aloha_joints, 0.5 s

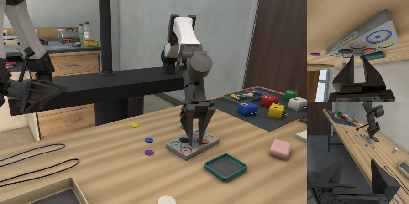R joints -42 21 145 43 17 43, 293 -280 915, 54 80 -26, 84 -48 26, 75. L joints 27 64 50 22 91 1, 637 11 829, 63 -31 -71, 44 90 0, 24. Camera 1075 -390 1168, -80 48 -36, 50 87 4
[0.465, 1.112, 0.870, 0.380, 1.581, 0.010, 0.32, -0.742, 0.372, 2.527, 0.759, 0.299, 0.758, 1.00]

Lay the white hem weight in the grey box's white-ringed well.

[0.465, 1.106, 0.869, 0.399, 1.581, 0.010, 0.29, -0.742, 0.372, 2.527, 0.759, 0.299, 0.758, 1.00]
